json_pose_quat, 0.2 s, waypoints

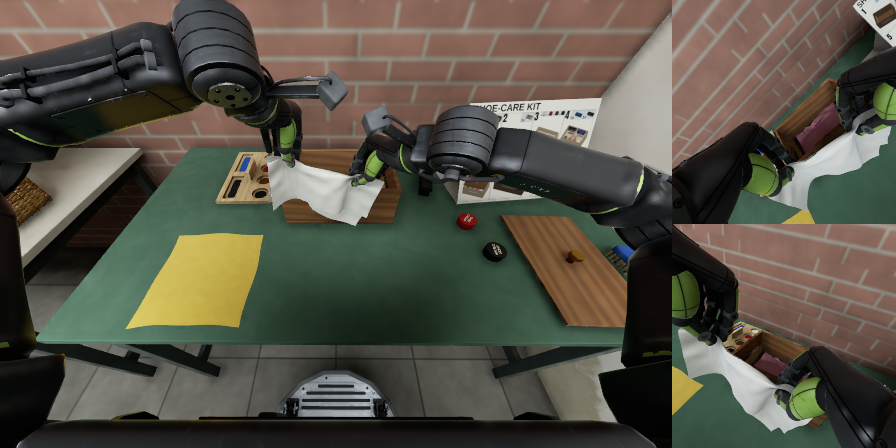R 471 -40 239, 11 44 -89, 98 8 16, 0, tips 16 43 122, 22 55 125, 4 55 124, -13 51 121, -28 53 109. L 472 85 288, 12 4 -99, -99 13 -11, 0, tips 16 -40 123, 21 -55 125, 4 -53 125, -12 -49 121, -27 -51 109. Base. Head 0 49. Camera 101 0 526, 66 0 -75, 0 -100 0
{"right": {"position": [0.471, -0.040, 0.239], "rotation": [0.107, -0.646, -0.727, -0.208], "gripper": 0.000, "thumb": [0.016, 0.043, 0.122], "index": [0.022, 0.055, 0.125], "middle": [0.004, 0.055, 0.124], "ring": [-0.013, 0.051, 0.121], "little": [-0.028, 0.053, 0.109]}, "left": {"position": [0.472, 0.085, 0.288], "rotation": [0.058, -0.659, 0.750, -0.022], "gripper": 0.000, "thumb": [0.016, -0.040, 0.123], "index": [0.021, -0.055, 0.125], "middle": [0.004, -0.053, 0.125], "ring": [-0.012, -0.049, 0.121], "little": [-0.027, -0.051, 0.109]}, "base": [0.000, 0.000, 0.000], "head": [0.001, 0.852]}

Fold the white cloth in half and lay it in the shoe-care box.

{"right": {"position": [0.480, -0.051, 0.254], "rotation": [0.079, -0.651, -0.736, -0.170], "thumb": [0.017, 0.052, 0.118], "index": [0.021, 0.046, 0.122], "middle": [0.004, 0.053, 0.123], "little": [-0.027, 0.054, 0.109]}, "left": {"position": [0.481, 0.078, 0.288], "rotation": [0.035, -0.660, 0.749, -0.048], "thumb": [0.016, -0.054, 0.118], "index": [0.020, -0.046, 0.122], "middle": [0.004, -0.050, 0.124], "ring": [-0.012, -0.048, 0.121]}}
